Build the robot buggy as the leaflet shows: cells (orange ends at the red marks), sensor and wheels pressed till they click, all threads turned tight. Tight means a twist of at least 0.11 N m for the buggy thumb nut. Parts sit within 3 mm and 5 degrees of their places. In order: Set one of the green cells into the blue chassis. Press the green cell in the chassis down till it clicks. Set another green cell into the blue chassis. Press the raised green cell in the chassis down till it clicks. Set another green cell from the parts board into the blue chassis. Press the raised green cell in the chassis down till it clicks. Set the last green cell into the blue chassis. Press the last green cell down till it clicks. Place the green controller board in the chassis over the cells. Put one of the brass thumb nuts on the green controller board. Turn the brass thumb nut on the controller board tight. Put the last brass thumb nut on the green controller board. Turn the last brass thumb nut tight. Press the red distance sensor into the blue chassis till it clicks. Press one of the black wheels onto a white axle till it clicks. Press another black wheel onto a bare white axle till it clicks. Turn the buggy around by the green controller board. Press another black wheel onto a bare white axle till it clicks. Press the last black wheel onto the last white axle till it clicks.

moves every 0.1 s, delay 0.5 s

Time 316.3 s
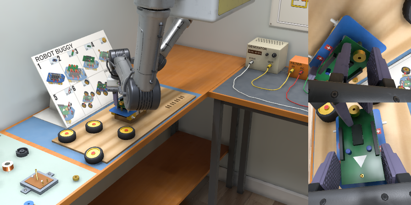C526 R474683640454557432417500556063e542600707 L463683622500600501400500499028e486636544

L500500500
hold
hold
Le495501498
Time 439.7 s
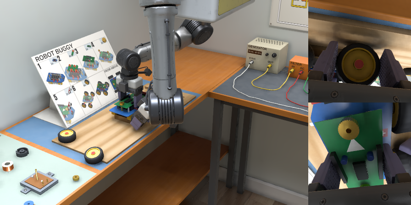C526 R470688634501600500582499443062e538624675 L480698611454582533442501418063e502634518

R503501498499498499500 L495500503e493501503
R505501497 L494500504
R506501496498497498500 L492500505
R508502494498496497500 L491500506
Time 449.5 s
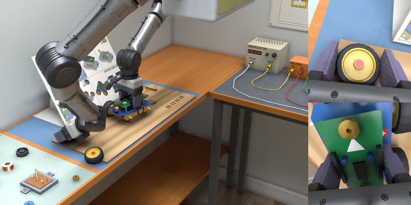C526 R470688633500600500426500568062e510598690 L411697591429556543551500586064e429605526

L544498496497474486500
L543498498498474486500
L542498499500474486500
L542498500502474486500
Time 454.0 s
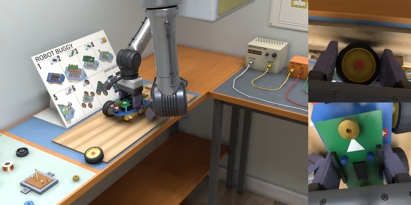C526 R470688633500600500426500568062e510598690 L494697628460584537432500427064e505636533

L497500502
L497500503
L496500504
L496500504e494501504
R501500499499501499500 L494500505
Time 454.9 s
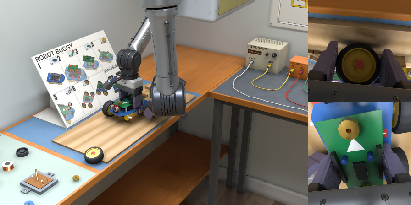C526 R470688633500600500426500568062e510598690 L493697630460584537432500427064e505636534

R508501493496504496500 L491499508
R509501492
hold
hold
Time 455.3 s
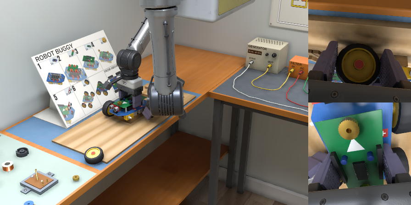C526 R470688634500600500427499568062e510598690 L492698630460584537432500427064e503636535

R507500493497503497500 L494499505
R505500495498502498500 L496499503
R503500496498501498500 L497499501
R502499498499500499500 L499499499
R501499499 L501500498
R501500500500499500500 L502500498
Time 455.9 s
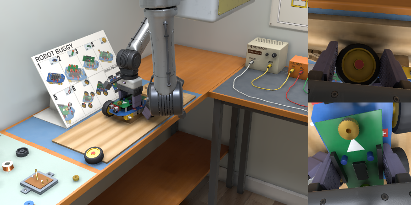C526 R470688634500600500427500568062e510598690 L492698631460584537432500427064e503636536

R500500500
hold
hold
L501500498500500500518
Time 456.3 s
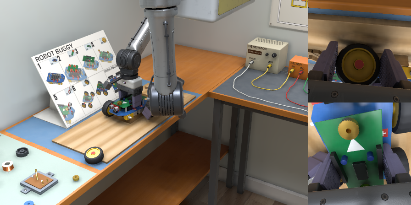C526 R470688634500600500427500568062e510598690 L492697631460584537432500427064e503636535

hold
hold
hold
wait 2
L501494499
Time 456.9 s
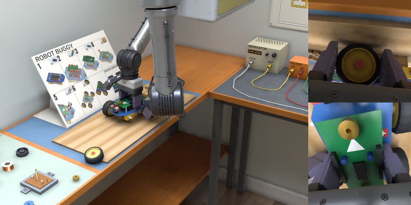C526 R470688633500600500427500568062e510598690 L492698630460584537432500427064e503636535

L504483497
L504470495500501500500
L501459493499502499500e496499486
L494463487495508496500
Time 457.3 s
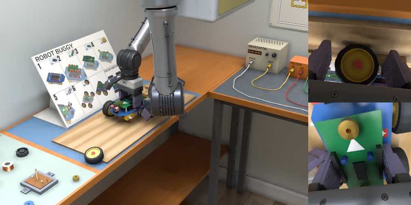C526 R470688633500600500426500568062e510598690 L492698630460584537432500427082e504636534

L485480477490517493500
L478495468487523491500
L476501465485524491500
L477502465484525492500
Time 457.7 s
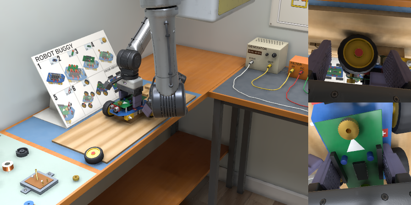C526 R470688633500600500426500568062e510598690 L493691629460584538432500427082e505636531

L477502465484525494500e450488485
L476501464483525496500
L475501463482525497500
L475501464482524499500
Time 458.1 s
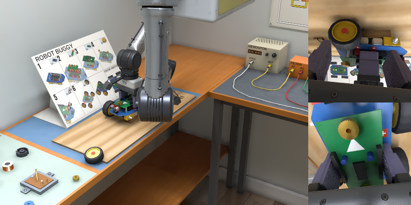C526 R470688634500600500426500568062e510598690 L489681620475591534418499443082e493635523

L474501464483524501500
L474500464483525503500
L473500464483525504500
L473499465484524506500
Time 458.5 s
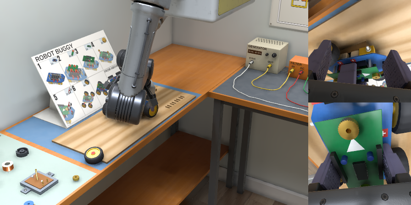C526 R470688633500600500426500568062e510598690 L479681605493598517403497477082e472630516

L473499465485524508500
L473499466485524509500
L472499467486524510500
L472499467487525512500
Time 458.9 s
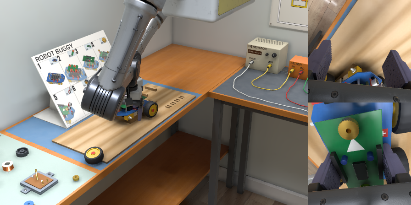C526 R470688633500600500426500568062e510598690 L468681589494600493401495514082e458623512

L472498467489525513500
L473499469490524513500
L474501472492523513500
L481507479494517510500
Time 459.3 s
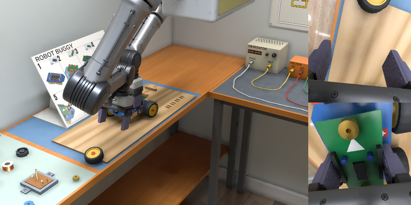C526 R470688633500600500426500568062e510598690 L457681574478594476414492550082e449616509

L491514490497508505500
R500499501 L498515498
L501508501
L500502500
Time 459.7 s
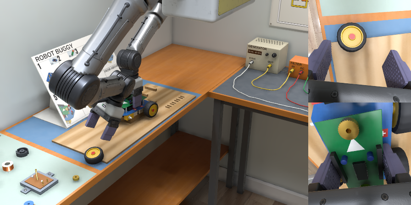C526 R470688633500600500426500568062e510598690 L444680561452584474439489579082e442609502

hold
hold
L500507500
L500515501501500500500
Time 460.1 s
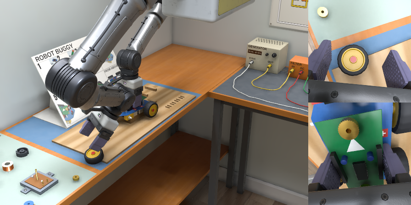C526 R470688633500600500426500568062e510598690 L439685555440577478453489588082e442607500

L500521501e503507508
L500522501e503507509
L499518500e503507508
L501513500
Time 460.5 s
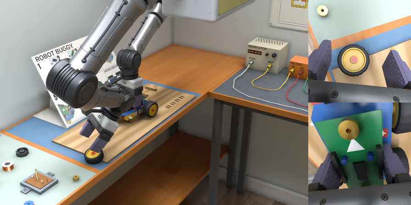C526 R470688634500600500426500568062e510598690 L439686555441577478453489588082e442607500

L500507500
hold
hold
hold
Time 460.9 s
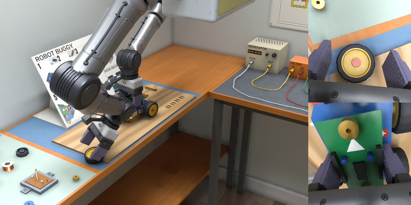C526 R470688634500600500426500568062e510598690 L439694555441577478453488587082e444610503

L500500500500500501469
hold
L501500501500500500500
L500500501
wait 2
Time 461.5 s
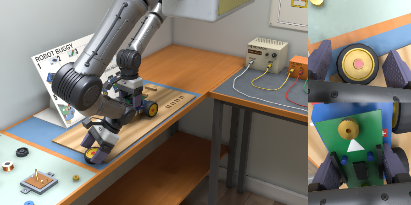C526 R470688634500600500426500568062e510598690 L439697555441578479453488588082e444611504

hold
hold
L501494501500499499500
L502484502501497498500
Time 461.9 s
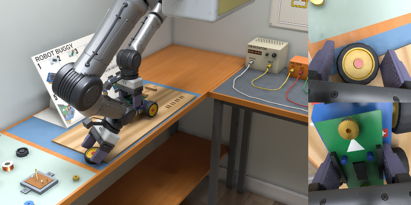C526 R470688634500600500426500568062e510598690 L439697555440577479453488588068e445612504

L506480506503492495500
L514485513506484490500
L519491519508479487500
L521495521510477486500
